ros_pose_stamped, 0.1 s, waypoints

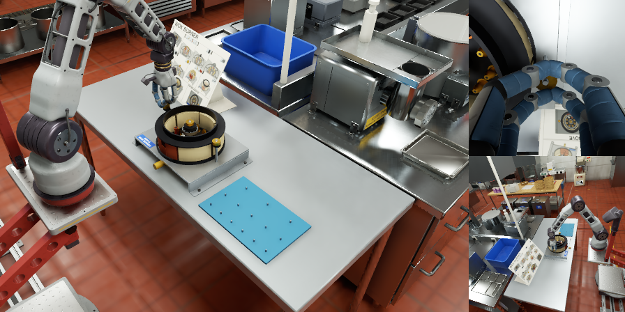R 739 144 148, -1 1 -100, -4 100 1, 0, tips 20 -1 141, 18 5 145, -18 9 147, -18 0 142. Base. Camera 31 -988 1012, 52 55 -65, 74 -67 3
pose: {position: {x: 0.7395, y: 0.1444, z: 0.1482}, orientation: {x: 0.019, y: -1.000, z: -0.004, w: 0.005}}
gripper: {position: 0.0000}
thumb: {thumb_x: 0.0200, thumb_y: -0.0007, thumb_z: 0.1415}
index: {index_x: 0.0184, index_y: 0.0050, index_z: 0.1453}
middle: {middle_x: -0.0184, middle_y: 0.0090, middle_z: 0.1466}
ring: {ring_x: -0.0184, ring_y: 0.0004, ring_z: 0.1423}
base: {forward: 0.0000, left: 0.0000, turn_left: 0.000}

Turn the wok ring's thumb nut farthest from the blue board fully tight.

pose: {position: {x: 0.7388, y: 0.1429, z: 0.1468}, orientation: {x: -0.046, y: -0.999, z: -0.001, w: 0.002}}
thumb: {thumb_x: 0.0187, thumb_y: 0.0106, thumb_z: 0.1362}
index: {index_x: 0.0184, index_y: -0.0223, index_z: 0.1281}
middle: {middle_x: -0.0184, middle_y: -0.0234, middle_z: 0.1272}
ring: {ring_x: -0.0184, ring_y: 0.0200, ring_z: 0.1299}
base: {forward: 0.0000, left: -0.0001, turn_left: -0.001}
